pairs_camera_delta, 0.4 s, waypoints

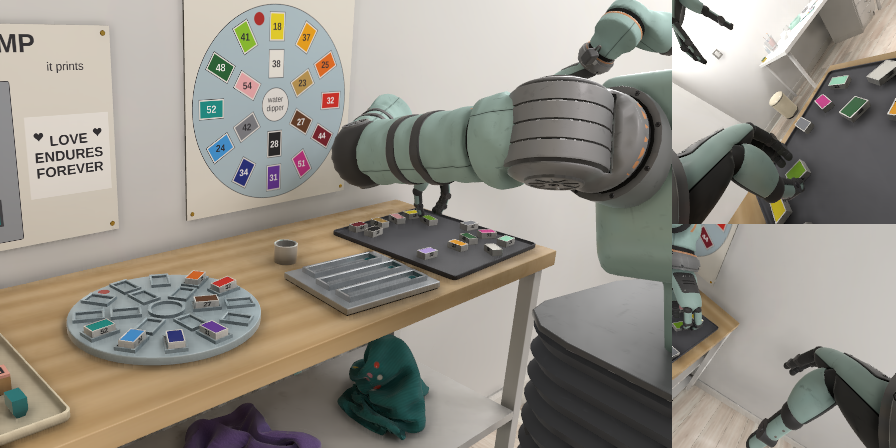R 425 -203 1301, -5 95 31, -54 -29 79, 81, tips 13 -10 103, 18 89 104, 3 90 105. L 179 -27 1290, -2 94 33, -89 14 -43, 25, tips 13 -20 105, 18 -58 105, 3 -58 105. Base. Camera 1199, 5 -95 -31

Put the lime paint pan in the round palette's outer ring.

R: position x=+0 y=+1 z=+0 rotation rx=+0.1 ry=+0.0 rz=-0.1 | L: position x=-1 y=+13 z=+4 rotation rx=+0.1 ry=+0.0 rz=-0.1 grip=-10 thumb thumb_x=+0 thumb_y=-6 thumb_z=+0 index index_x=+0 index_y=+4 index_z=+0 middle middle_x=+0 middle_y=+5 middle_z=+0 | base forward=+0 left=+0 turn_left=-0.1
